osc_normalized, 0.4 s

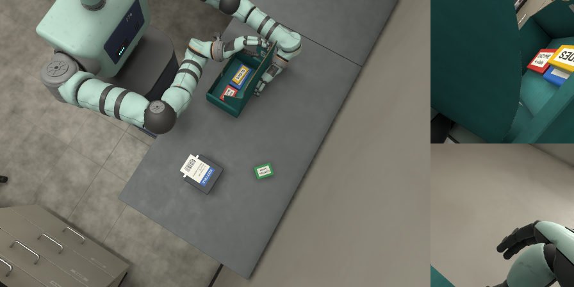R 512 153 1139, 89 34 -31, 29 11 95, 50, tips 13 8 104, 18 71 105, 4 70 105. L 557 175 841, 0 -35 -94, 11 93 -35, 70, tips 13 2 104, 17 -80 105, 4 -81 105. Base. Camera 597 -277 1888, -8 14 -99, 87 50 0

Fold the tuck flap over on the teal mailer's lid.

[0.251, -0.036, 0.072, 0.088, -0.227, 0.025, -0.24, 0.000, 0.000, 0.000, 0.000, 0.000, 0.000, 0.000, 0.000, 0.000, 0.000, 0.000, 0.000, 0.000, 0.000, 0.000, -0.73, 0.000, 0.000, 0.000, 0.000, 0.000, 0.000, 0.000, 0.000, 0.000, 0.000, 0.000, 0.000]
